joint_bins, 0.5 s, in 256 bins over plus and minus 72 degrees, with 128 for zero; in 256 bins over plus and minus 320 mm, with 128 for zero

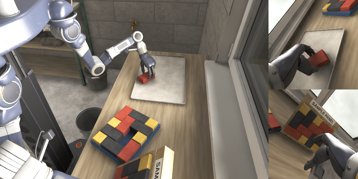R joints 91 18 -47 129 38 -105 -19, 341 -356 176, 0 0 -100, 100 0 0, 96, tips 15 -12 123, 21 106 124, 4 106 125, -13 107 122, -28 104 102. L joints 66 28 -22 79 48 -98 -75, 412 437 48, 0 0 -100, -77 63 0, 43, tips 15 -19 124, 24 -76 125, 6 -77 125, -10 -40 61, -21 -40 55. Torso joints 562. Base. Camera 572 -522 775, -19 73 -66, 98 21 -4

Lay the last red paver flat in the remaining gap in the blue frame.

128 128 128 128 128 128 128 255 128 128 128 128 128 128 128 128 128 128 128 128 128 128 128 121 124 128 157 128 116 155 74 128 128 128 128 128 128 128 128 128 128 128 127 128 128 127 128 128 128 128
